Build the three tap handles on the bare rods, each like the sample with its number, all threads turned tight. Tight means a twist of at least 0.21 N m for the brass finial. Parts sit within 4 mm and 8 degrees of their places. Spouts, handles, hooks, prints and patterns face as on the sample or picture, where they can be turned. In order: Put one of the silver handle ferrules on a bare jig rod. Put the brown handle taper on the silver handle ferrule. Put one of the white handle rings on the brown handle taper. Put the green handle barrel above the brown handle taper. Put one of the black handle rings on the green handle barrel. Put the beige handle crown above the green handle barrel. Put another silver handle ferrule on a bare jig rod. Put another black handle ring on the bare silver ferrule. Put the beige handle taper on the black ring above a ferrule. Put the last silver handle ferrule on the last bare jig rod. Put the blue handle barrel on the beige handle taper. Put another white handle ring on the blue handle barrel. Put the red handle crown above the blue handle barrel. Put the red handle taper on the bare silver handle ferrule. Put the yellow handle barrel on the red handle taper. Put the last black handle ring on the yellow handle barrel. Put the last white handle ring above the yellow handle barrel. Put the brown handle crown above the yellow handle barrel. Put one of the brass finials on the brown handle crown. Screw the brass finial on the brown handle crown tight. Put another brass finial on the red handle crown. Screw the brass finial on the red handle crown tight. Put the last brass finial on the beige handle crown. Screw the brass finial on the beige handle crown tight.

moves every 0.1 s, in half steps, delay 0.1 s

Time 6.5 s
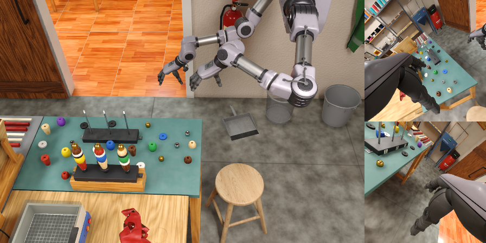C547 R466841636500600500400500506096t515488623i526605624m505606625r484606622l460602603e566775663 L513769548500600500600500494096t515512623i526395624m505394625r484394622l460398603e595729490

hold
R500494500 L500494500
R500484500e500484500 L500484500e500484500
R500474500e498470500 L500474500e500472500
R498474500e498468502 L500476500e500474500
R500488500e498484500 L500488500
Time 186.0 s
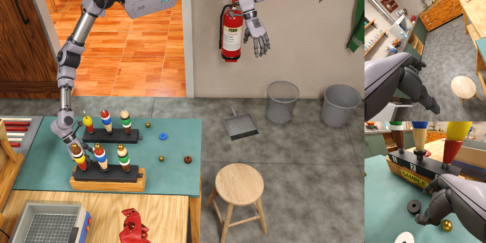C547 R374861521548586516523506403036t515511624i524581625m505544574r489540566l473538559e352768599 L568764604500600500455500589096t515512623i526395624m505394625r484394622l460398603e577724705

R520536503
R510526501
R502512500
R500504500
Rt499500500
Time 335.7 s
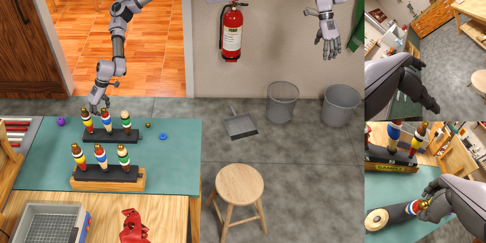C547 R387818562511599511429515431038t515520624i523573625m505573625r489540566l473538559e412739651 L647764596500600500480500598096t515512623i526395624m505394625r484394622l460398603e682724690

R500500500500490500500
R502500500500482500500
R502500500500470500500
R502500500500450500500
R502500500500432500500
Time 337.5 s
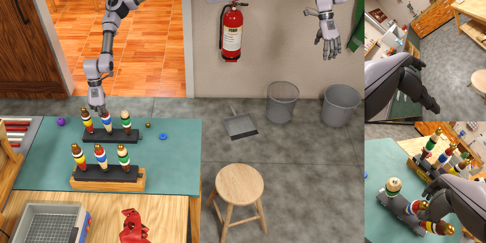C547 R388818563498599515511515402036t515521624i523572625m505572625r489540566l473538560e409730647 L647764596500600500480500598096t515512623i526395624m505394625r484394622l460398603e682724690

Rt500504500i500496500m500495500
Rt500504500i500496500m500495500
Rt500499500i500496500m500495500
Ri500495500m500495500
Ri500495500m500495500
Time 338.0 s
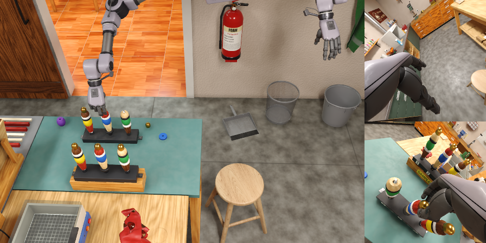C547 R388818563498599515511515402026t515524624i522566625m505564626r489540566l473538560e409730647 L647764596500600500480500598096t515512623i526395624m505394625r484394622l460398603e682724690

Ri500495500m500499500
Ri500495500
Ri500495500
Rt500506499i500498499m500496498
Rt502521494i499491496m500488495r500501498l500500498
Rt504535487i499484493m500482492r500500497
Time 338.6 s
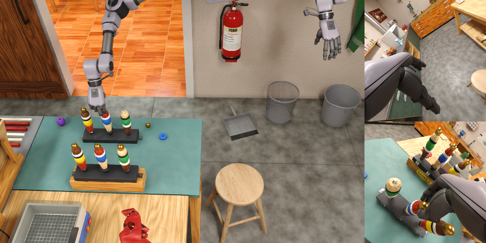C547 R388818562498599515511515402024t515523624i522561626m505563626r489540566l473538560e409730647 L647764596500600500480500598096t515512623i526395624m505394625r484394622l460398603e682724690

R498500500500506500500t503533488l500500497
R498500500500518500500t503530489r500500497
R496502498500532502500t504532488i499484494m500482492r500500497l500500498
R496502498500544502500t506536485i499482493m500480490l500500498
R496500498500550500500t507541482i498481492m500479489r500500497l500500498
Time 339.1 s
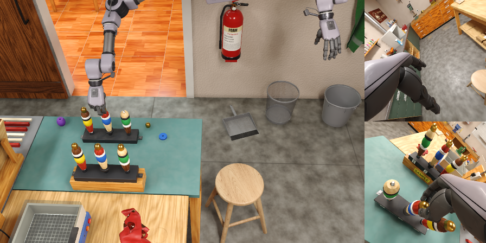C547 R388818562500599515498515401019t513526624i521559624m505561625r489540561l473538556e409730648 L647764596500600500480500598096t515512623i526395624m505394625r484394622l460398603e682724690

R494502500500552500500t510543480i498481491m500477488l500500498
R494502500500550502500r500501497l500501498
R494502500500542502500t513543479l500501498
R494502502500530500500
Rt514544479i499484492r500501499l500501498
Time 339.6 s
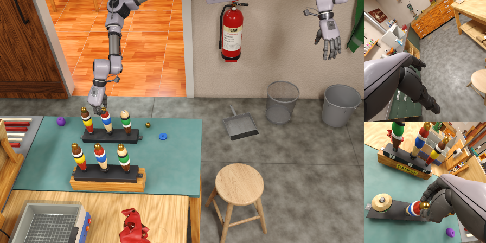C547 R388818562506599514457515411018t509526624i521556624m505562625r488541557l473539553e410733651 L647764596500600500480500598096t515512623i526395624m505394625r484394622l460398603e682724690

hold
hold
R500484496500500500500t509528491i499490496m500485493
R505466486500496500500t501505499i500498499m500497499l500500501
R522454459500486500500t498498500i500500499m500499499
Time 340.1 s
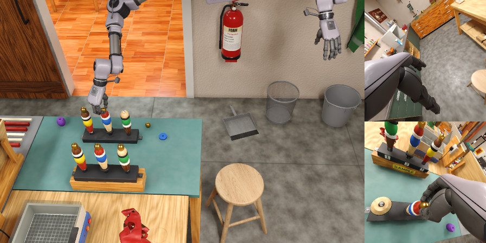C547 R389817562507599514453515413016t513529624i521556624m505563627r488542557l472539551e410733651 L647764596500600500480500598096t515512623i526395624m505394625r484394622l460398603e682724690

R538456436502474500500t495493501i500505502m500502500
R556474429502468500500t499491501i501509502m500507501r500499504l500499503
R560484432502464500500t503494501i501512502m500508501r500499505l500499504
R567496450502462500500t504494501i501514501m500510500r500499505l500498505
R572508472502462500500t504494501i501512501m500509500r500499506l500499504
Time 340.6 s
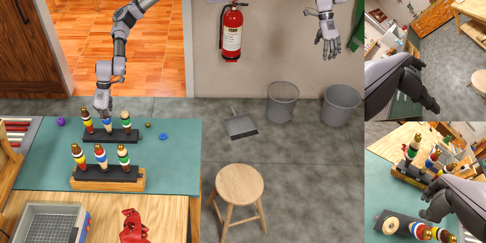C547 R401808545504599516478516404027t512524624i522564625m505566626r489541560l473538555e416743642 L647764596500600500480500598096t515512623i526395624m505394625r484394622l460398603e682724690

R576524497502462500500t502496500l500499503
R577534515500462500500m500503500l500500502
R576542532500462500500
R571548542502462500500i500501500r500500501
R559556547502462498500
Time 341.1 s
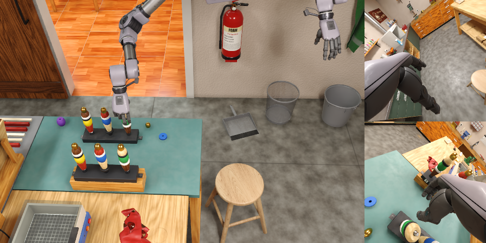C547 R421816548496598517513518402040t515519624i523574626m505574625r489540565l473538559e422752643 L647764596500600500480500598096t515512623i526395624m505394625r484394622l460398603e682724690

R547562547502462498500
R533564548502462500500
R523564547502462500500
R515570549502462500500
R507570548502462500500
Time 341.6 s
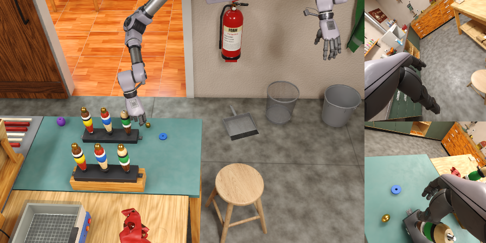C547 R431833561490598517547519414040t515519624i523574626m505574625r489540566l473538559e426759650 L647764596500600500480500598096t515512623i526395624m505394625r484394622l460398603e682724690

R501574550502462500500
R495570546500464500500
R495564542500468500500
R496550532500474500500
R495534522500482502500
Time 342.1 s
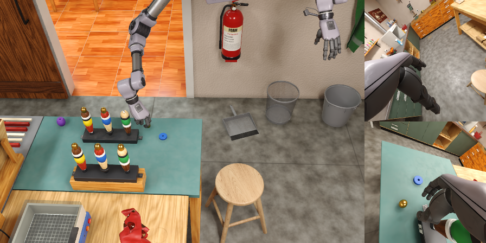C547 R431852573486598513572520434040t515519624i523574626m505574625r489540566l473538559e431765652 L647764596500600500480500598096t515512623i526395624m505394625r484394622l460398603e682724690

R497522514500488502500
R498510506
hold
hold
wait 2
R511514513
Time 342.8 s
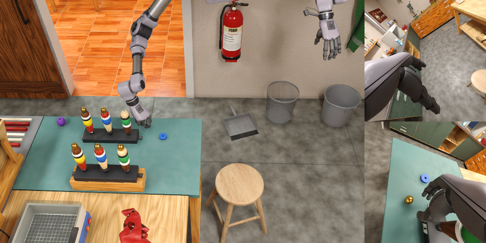C547 R430856576484598512577520439040t515519624i523574626m505574625r489540566l473538559e433766652 L647764596500600500480500598096t515512623i526395624m505394625r484394622l460398603e682724690

R522530527
R526542531502500498500
R519540521
R513534513
R507524510
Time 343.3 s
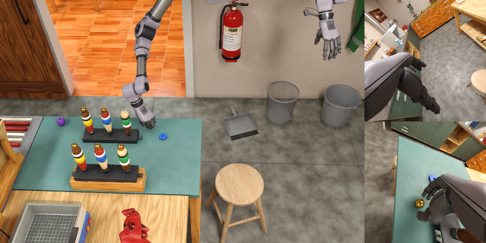C547 R435865581485598513577520440040t515519624i523574626m505574625r489540566l473538559e438770654 L647764596500600500480500598096t515512623i526395624m505394625r484394622l460398603e682724690

R502512502
hold
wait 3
Rt500503500i500496500m500496500
Rt500505500i499494500m500495500
Rm500495500
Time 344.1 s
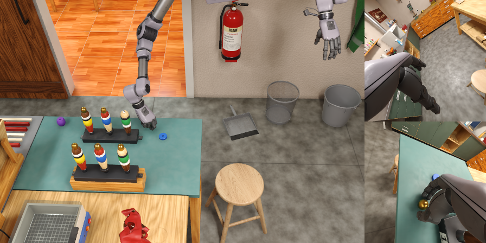C547 R436867582485598513577520440039t515519624i523574626m505574625r489540566l473538559e440772654 L647764596500600500480500598096t515512623i526395624m505394625r484394622l460398603e682724690

Rt500504500i499494500m500495500
Rt500503500i499494500m500495500
Rt500503500i499494500m500495500
Rt500504501i499494500m500494500
Rt500504500i500498499m500494499
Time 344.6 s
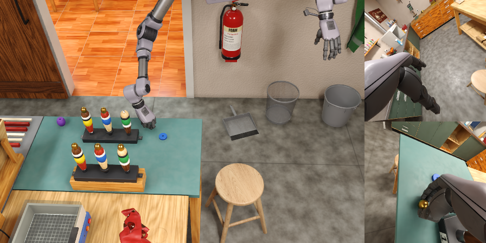C547 R436867582485598513577520440025t515525624i522565626m505565626r489540566l473538559e440772654 L647764596500600500480500598096t515512623i526395624m505394625r484394622l460398603e682724690

Rt501501499i500497499m500499499
Rt501507498i500495498m500498498r500500499
Rt501512497i499493499m500496498r500500497l500500497
Rt501514497i499493498m500495498
R500486498m500494498r500500497
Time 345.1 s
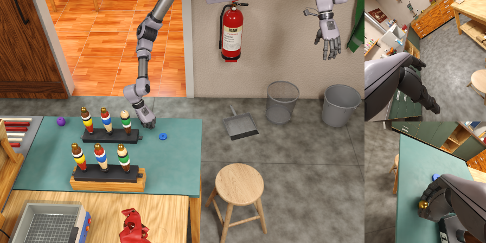C547 R436867582484598513577520440022t515526624i522562625m505563625r489540565l473538559e440772654 L647764596500600500480500598096t515512623i526395624m505394625r484394622l460398603e682724690

R500462498500498500500i499492498r500500497l500500498
R500442492500490500500t502513497l500500498
R501430482500476500500t502514497m500493498r500500497l500500498
R504432472500466500500t502515496i499492497r500500497l500501498
R504442472500464500500l500501498
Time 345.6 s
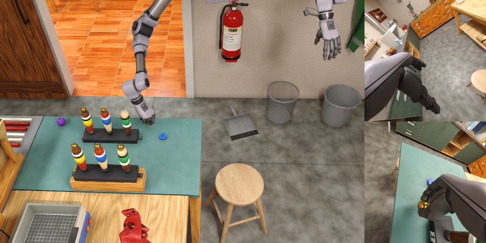C547 R436856580483598511582520447021t515527624i522562626m505563625r489540561l473538555e433767656 L647764596500600500480500598096t515512623i526395624m505394625r484394622l460398603e682724690

R504446470500464498500r500501497l500501498
R500448470500464498500
R498442468500464500500
R496434468502464500500t501514496r500501499l500501499
R490426467502464500500
